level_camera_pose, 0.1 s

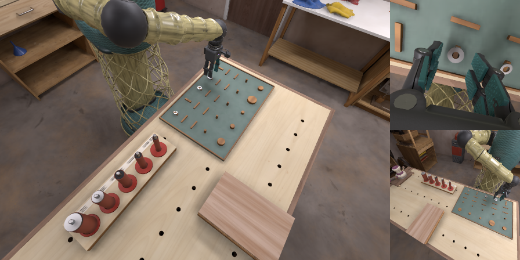R 119 731 819, 0 100 0, -59 0 -81, 49. Base. Camera 1697, 3 86 51, 100 -4 0
R530683455500600500441500419049 B500500500

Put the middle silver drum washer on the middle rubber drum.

R529684455500600500442500419049
